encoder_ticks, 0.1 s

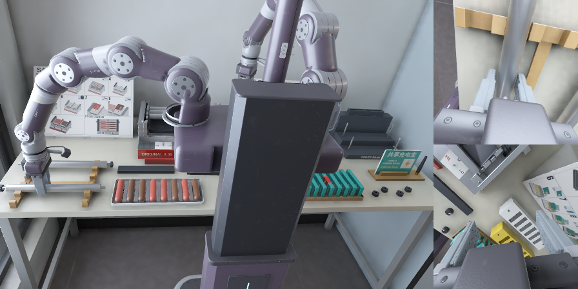R joints -15 33 17 91 0 38 -45, 475 -75 1100, 1 0 -100, 87 -50 1, 94. L joints 78 76 19 56 -1 29 13, 162 654 852, 0 1 -100, 100 1 0, 33. Torso joints 881. Base. Camera -726 242 1610, 83 -16 -53, -12 -99 10
1875,2421,2244,3086,2046,2483,1539,94,2931,2912,2259,2687,2042,2379,2198,33,881,0,0,2048

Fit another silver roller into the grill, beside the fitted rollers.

1875,2422,2244,3086,2046,2483,1539,94,2930,2914,2258,2685,2041,2381,2200,0,881,0,0,2048
